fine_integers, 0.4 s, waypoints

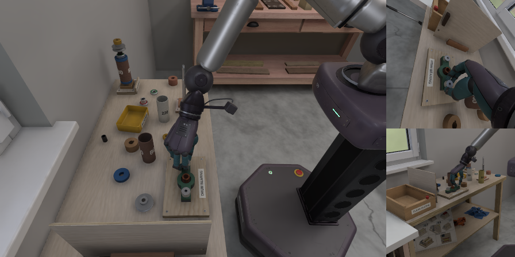R 523 111 56, -1 -1 -100, 40 92 -1, 15, tips 15 31 124, 24 61 125, 5 62 125, -10 42 57, -21 41 51. Base. Camera 506 493 572, 0 -71 -70, -100 -1 2
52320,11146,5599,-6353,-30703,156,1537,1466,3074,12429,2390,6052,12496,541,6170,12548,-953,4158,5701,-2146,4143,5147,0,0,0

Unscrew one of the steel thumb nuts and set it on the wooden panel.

52482,11121,6104,-5266,-30972,-91,62,1716,5572,11473,2250,5294,12251,547,4994,12026,-1006,4206,5625,-2114,4152,5120,0,0,0
